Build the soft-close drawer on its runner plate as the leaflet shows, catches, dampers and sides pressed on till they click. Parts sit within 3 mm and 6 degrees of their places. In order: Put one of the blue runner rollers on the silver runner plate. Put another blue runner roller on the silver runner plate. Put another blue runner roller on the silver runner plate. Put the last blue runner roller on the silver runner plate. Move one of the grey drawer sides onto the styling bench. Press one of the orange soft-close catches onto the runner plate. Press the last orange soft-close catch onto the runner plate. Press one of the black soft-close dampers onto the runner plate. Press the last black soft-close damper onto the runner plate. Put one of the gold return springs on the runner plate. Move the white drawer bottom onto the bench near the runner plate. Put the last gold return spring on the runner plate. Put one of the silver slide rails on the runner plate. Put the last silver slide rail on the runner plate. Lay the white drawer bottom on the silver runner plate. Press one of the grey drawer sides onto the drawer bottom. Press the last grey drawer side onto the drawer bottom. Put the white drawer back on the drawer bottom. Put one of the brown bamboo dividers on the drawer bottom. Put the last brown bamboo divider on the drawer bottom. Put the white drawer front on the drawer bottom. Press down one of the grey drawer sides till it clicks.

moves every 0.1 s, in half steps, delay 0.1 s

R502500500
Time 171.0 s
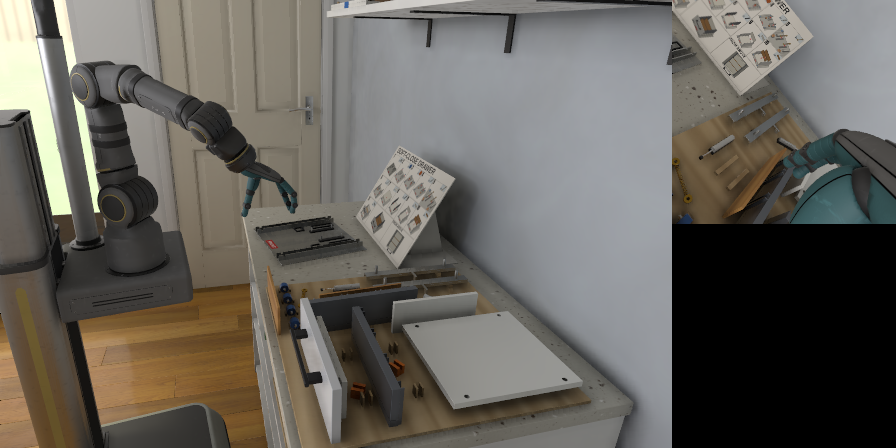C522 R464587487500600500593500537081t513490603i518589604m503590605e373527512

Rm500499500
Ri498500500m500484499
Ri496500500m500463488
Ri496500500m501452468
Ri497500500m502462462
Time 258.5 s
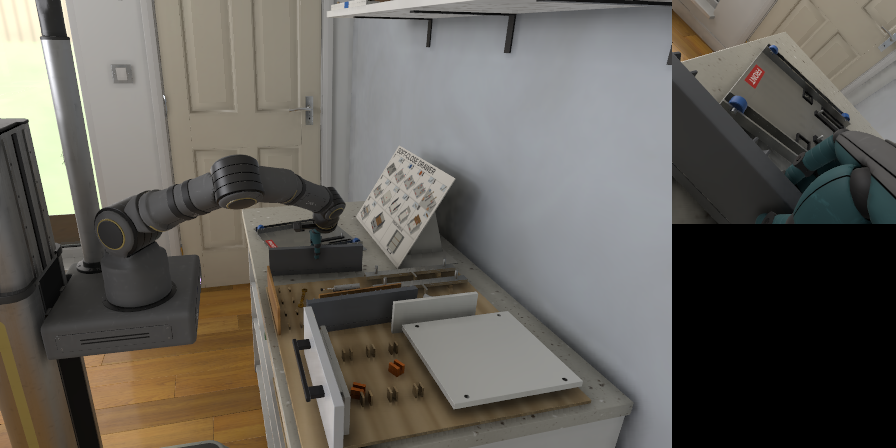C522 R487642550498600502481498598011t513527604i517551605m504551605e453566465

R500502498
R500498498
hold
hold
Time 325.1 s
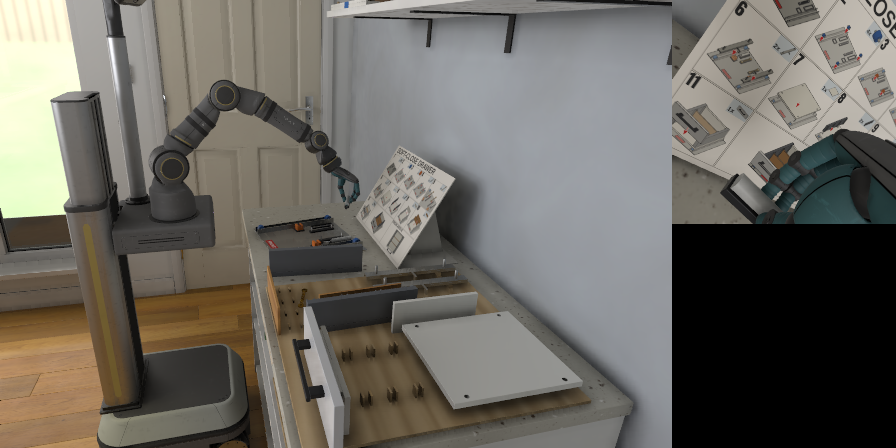C522 R509628629500600499599500486007t513528605i521547605m506548605e415545616

Rt506524490i496488496
hold
hold
Rt504524490i497486494
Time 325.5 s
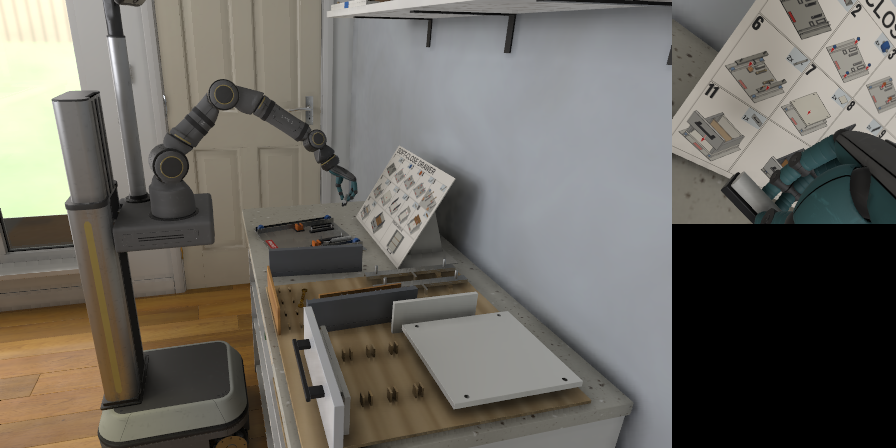C522 R508628632500600500599500487007t514528605i520548606m506548605e413545619

hold
hold
R490510499500512500500
R478522500500526500500t502524490m499489494
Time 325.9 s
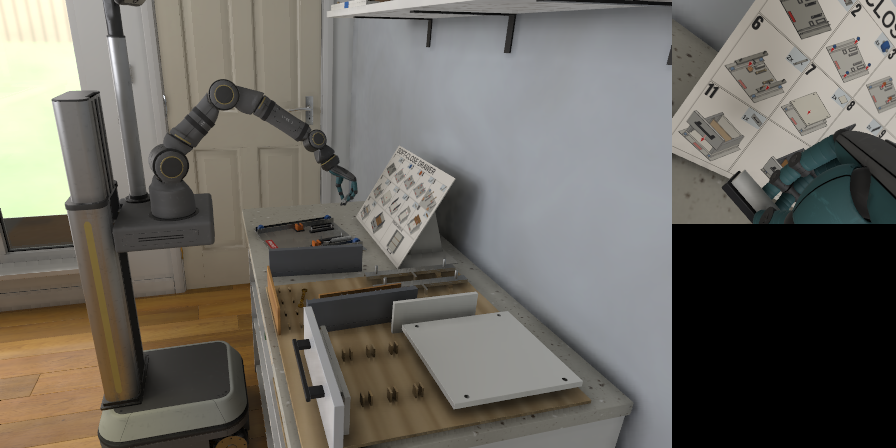C522 R508628632500600500599500487007t515528605i521548606m506548605e413545619

R466532502498542502500
R462536502498554502500
R462534502496564502500
R462534500496570500500
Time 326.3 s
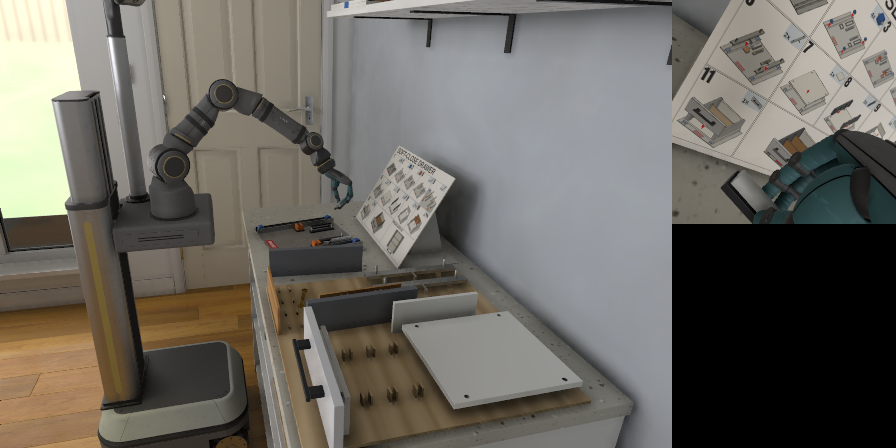C522 R504632632499600500595501470007t515528605i521548606m507548605e411546626

R462534500496574500500
R462534502496576500500
R462536502496574500500
R462536502496572502500
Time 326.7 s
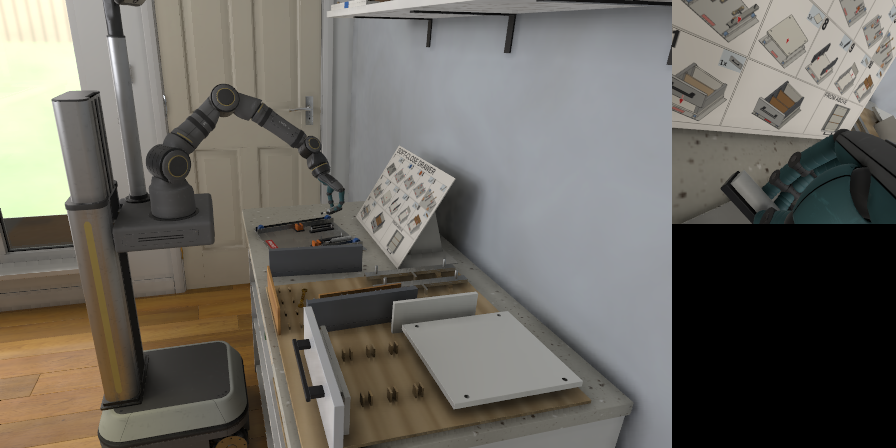C522 R498638633498600499577501436007t515528605i521548606m507548605e410552636

R462534502496564502500
R464532500496558502500
R466530500498548502500
R470528499498538502500
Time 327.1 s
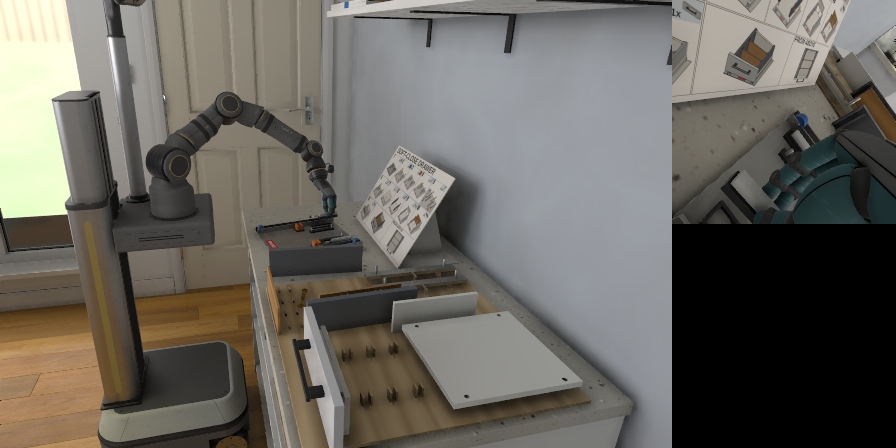C522 R492643633496600498549500413007t515528605i521548606m507548605e411559642

R480520500500524500500
hold
R496504498500506500500t501524490
hold
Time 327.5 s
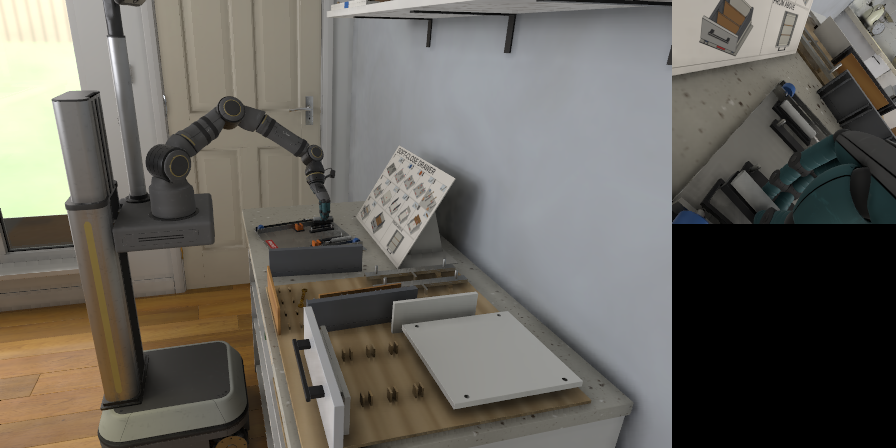C522 R488647633496600498534500406007t515528605i521548606m507548605e411562643

hold
hold
R500500500500498502500
R500502500505496506500
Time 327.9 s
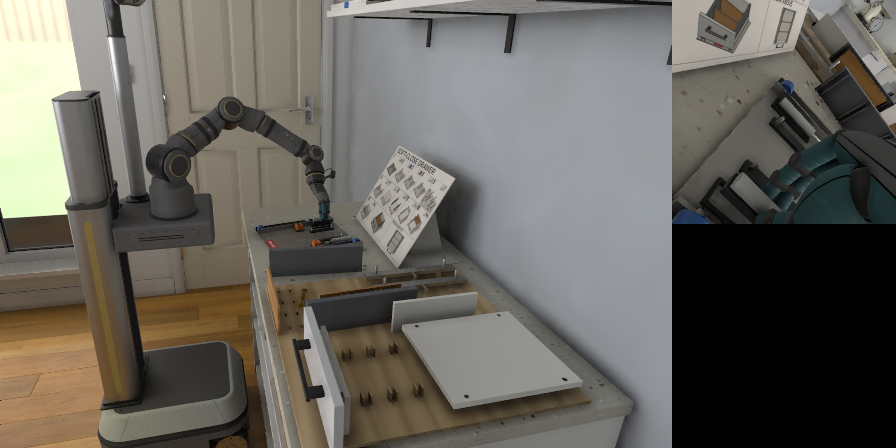C522 R488647633496600498533500406007t513528605i521547606m507548605e411562643

R502504498507494511500
R502506498510494517500
R502506498510492519500
R502506498
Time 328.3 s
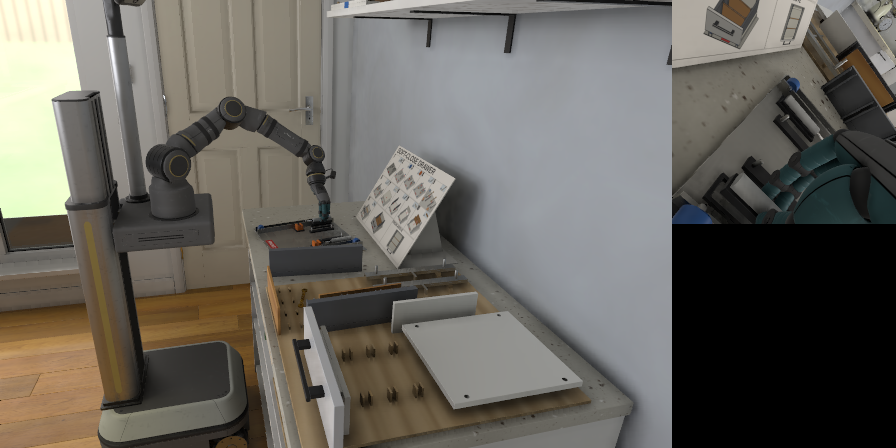C522 R488647633491600501535504407007t513528605i521547606m507548605e413562642

R502506498
R500508498504498504500
R500510498502500502500
hold
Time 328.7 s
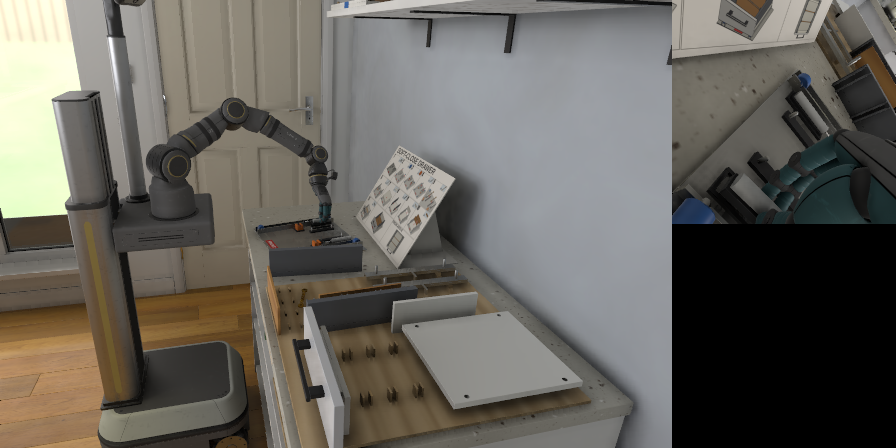C522 R488649633485599504537509408007t513528605i521547606m507548605e415562640

R502504498t504524490
R506502497
hold
R504500500493500495500
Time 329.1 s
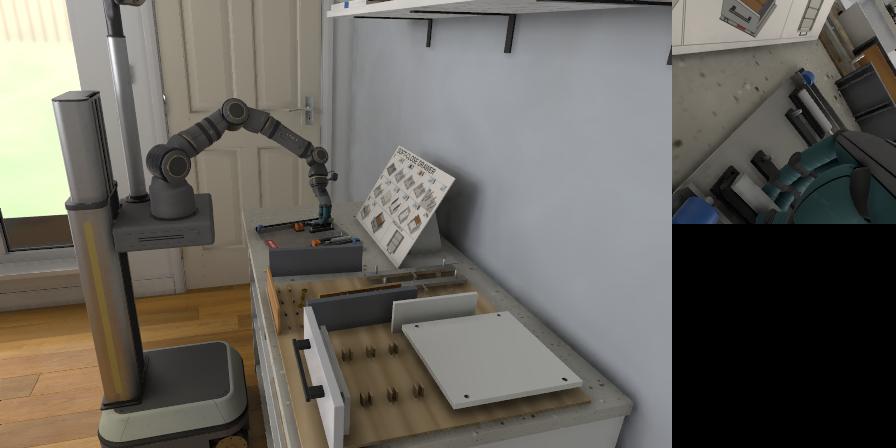C522 R488650633485599504537510408007t513528605i521547606m507548605e415563640

R500502502489500489500
R496502504482500484500
R494504505482500484500
R496502502487500487500
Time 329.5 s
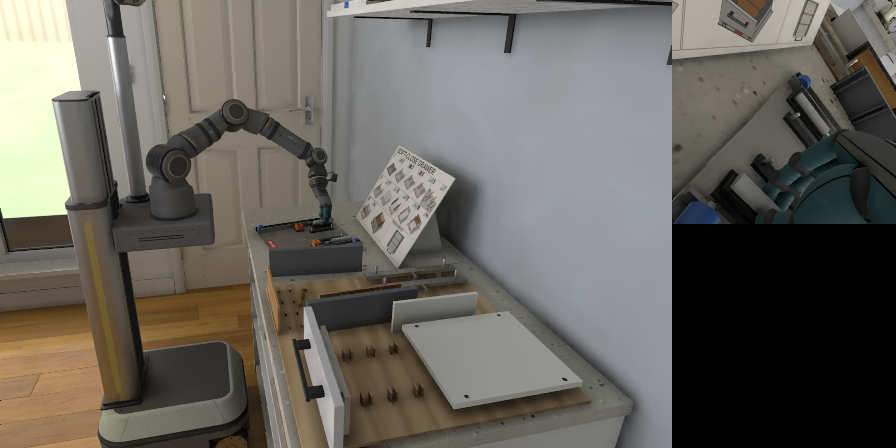C522 R488650633489599500537504407007t513528605i521547606m507548605e414564642

R496502502
R498504500496500496500
R498506500
R500508500
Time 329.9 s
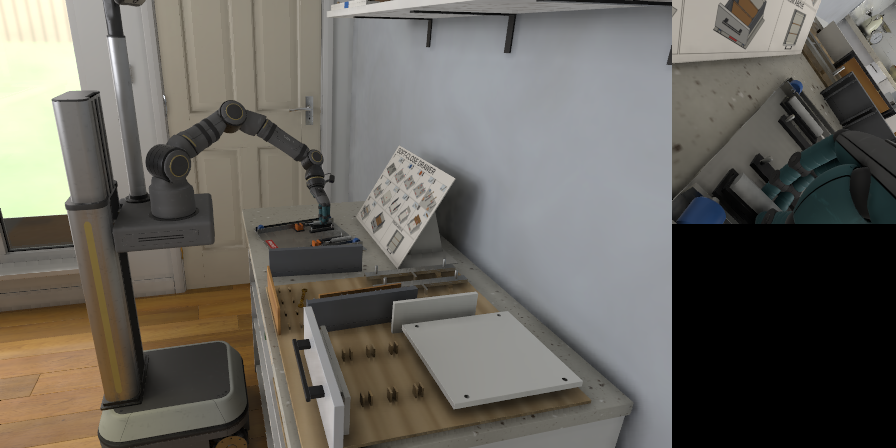C522 R488650634494600494537496407007t513528605i521547606m507548605e412565645

R500510500
R500512500
R500514500
R500516500
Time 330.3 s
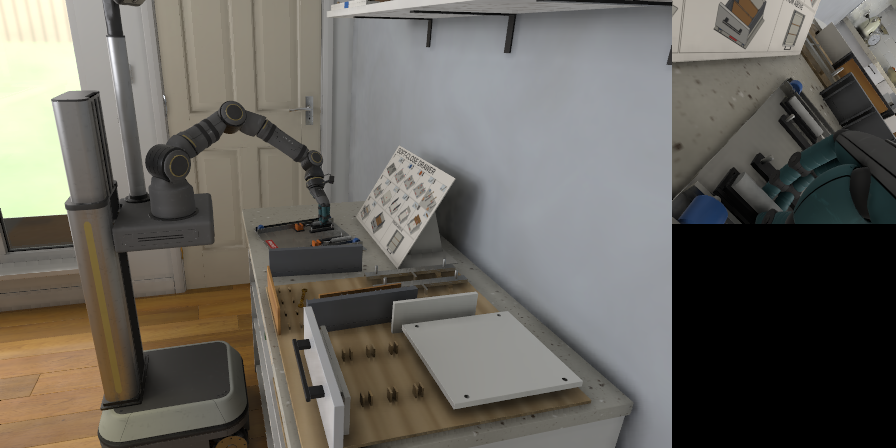C522 R488651634495600493537495407007t513528605i521547606m507548605e412566645

R500518500
R500520500t505524490
R500522500
R500524500t502524490m497489495
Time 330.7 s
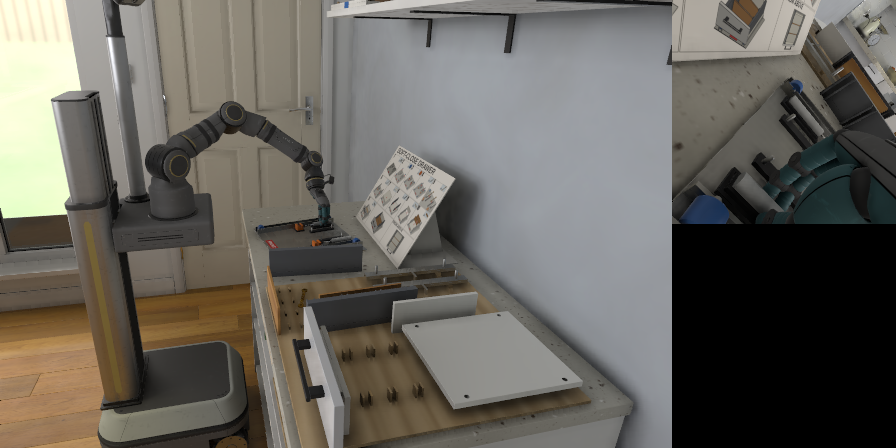C522 R488651634495600493537495407007t513528605i521547606m507548605e412566645

R500526500
R502502500500500500500
R498500500500500502500
hold
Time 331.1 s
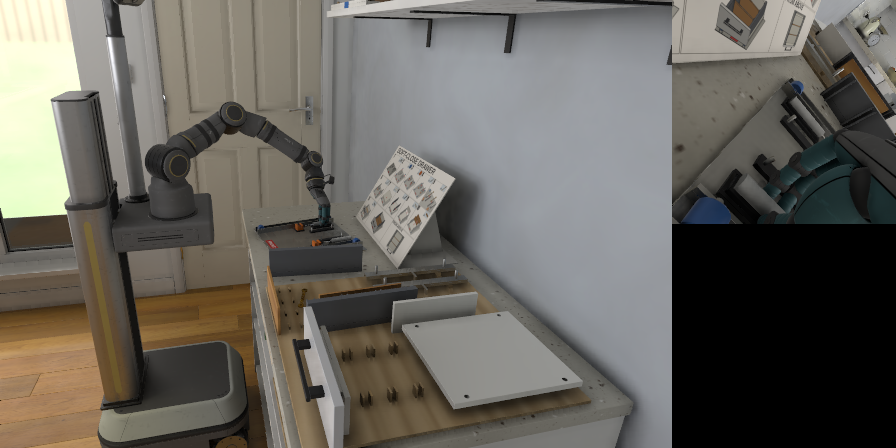C522 R488651634495600493537495407007t511528604i521547606m504548605e412566645

hold
hold
hold
R500500498500500500500
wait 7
Rt503523491i497488495
Rt501511497i498494498m500495498
Rt500499500i500501500m500501500
hold
Rt500499500i500502500m500502500
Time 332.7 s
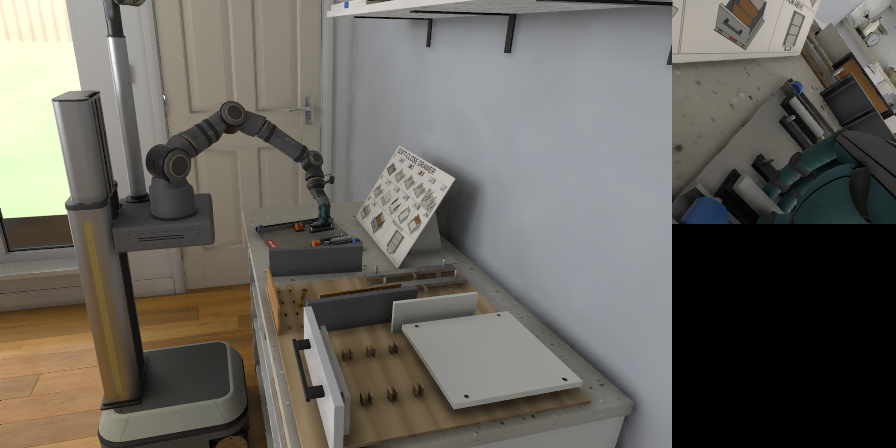C522 R488651634495600493537495407009t511527605i521548606m504549605e412566645

Rt500498500i500502500m500502500
Rt500497500i500503500m500503500
Rt501495500i500508500m500506500
Rt501497500i500506500m501504500
R502498500
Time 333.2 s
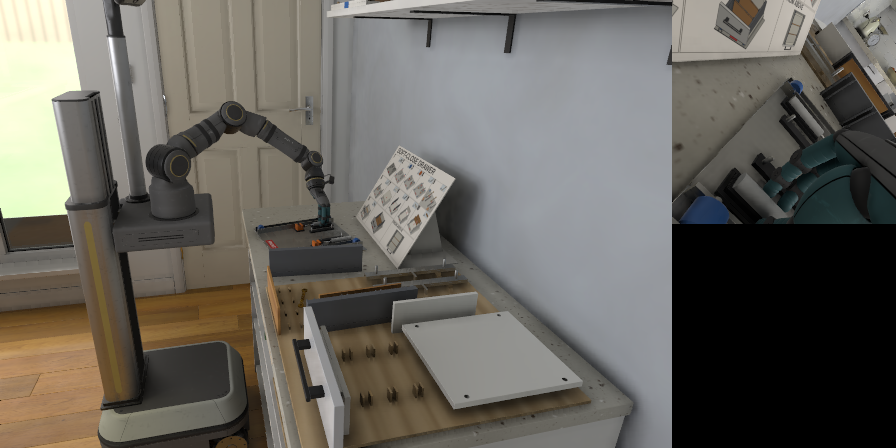C522 R488651634495600493537495407016t512524605i521552606m504553605e412566645

Rt501498500i499501500
R500492500
R498482500502500502500t501497500
R498466500
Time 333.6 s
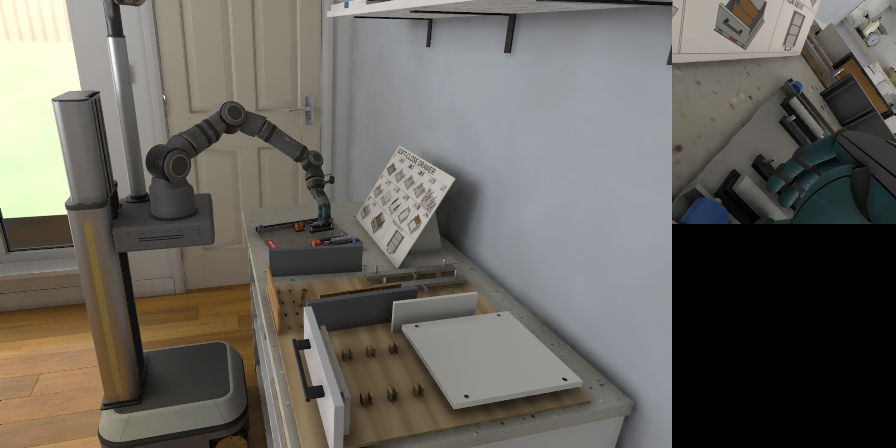C522 R488651634495600493537495407020t512524604i520556606m505555606e412566645

R498450500
R498452498t500501500
R500466498
hold
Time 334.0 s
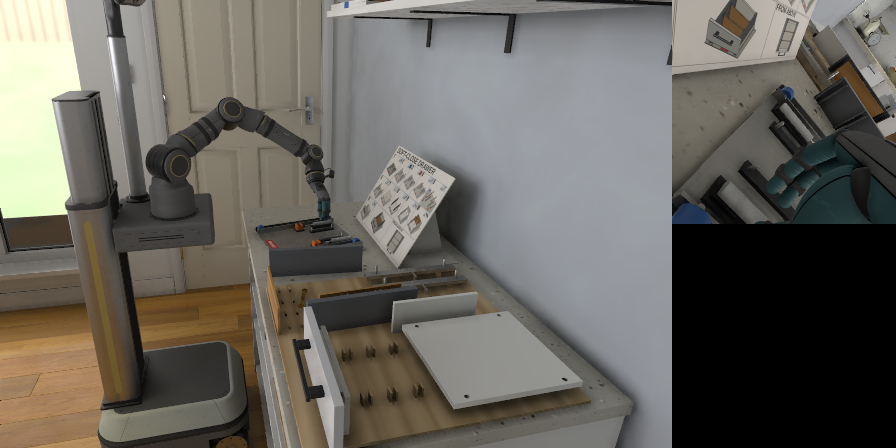C522 R488645634494600494538496407022t513521604i520556606m505555606e411562644

hold
hold
hold
hold
Rt500496501i500505501m500497497
